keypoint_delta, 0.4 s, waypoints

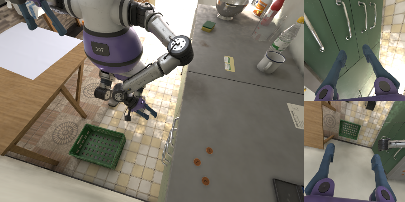R -344 250 461, 0 100 0, 97 0 -26, 100. L 13 648 351, 69 71 -17, -70 71 11, 45. Camera 790, 3 82 57, 100 -3 0

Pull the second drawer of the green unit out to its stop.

R500500500 L566595436527478480510464475
